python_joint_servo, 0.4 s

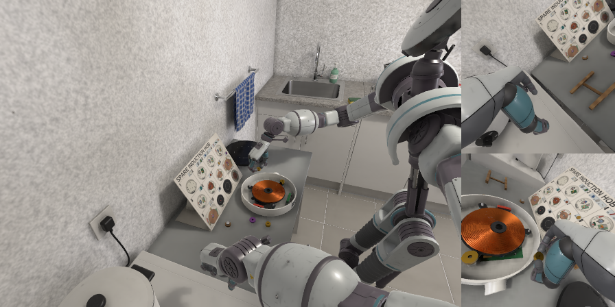R joints 36 47 -41 108 61 -59 -16, 593 -173 856, -1 0 -100, 58 81 0, 9, tips 24 36 133, 27 76 135, 9 55 79. L joints 28 93 -44 115 71 -28 14, 522 501 955, 0 0 -100, -95 31 0, 50, tips 21 -10 153, 21 -106 155, 8 -54 93. Torso joints 550. Base. Camera 301 879 1702, 33 -76 -56, -93 -37 -4
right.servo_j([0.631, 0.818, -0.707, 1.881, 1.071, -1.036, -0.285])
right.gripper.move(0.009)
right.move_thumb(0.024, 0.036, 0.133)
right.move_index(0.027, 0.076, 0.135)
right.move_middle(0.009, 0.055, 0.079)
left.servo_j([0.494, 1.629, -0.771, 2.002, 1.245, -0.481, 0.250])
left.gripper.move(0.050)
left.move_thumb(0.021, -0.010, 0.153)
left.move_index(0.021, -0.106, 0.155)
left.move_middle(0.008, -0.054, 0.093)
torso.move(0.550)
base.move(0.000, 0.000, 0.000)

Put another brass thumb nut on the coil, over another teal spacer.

right.servo_j([0.699, 0.672, -0.776, 1.867, 0.951, -1.104, -0.202])
right.gripper.move(0.000)
right.move_thumb(0.024, 0.039, 0.132)
right.move_index(0.027, 0.073, 0.134)
left.servo_j([0.494, 1.630, -0.771, 2.003, 1.245, -0.479, 0.251])
left.gripper.move(0.049)
left.move_middle(0.008, -0.054, 0.092)
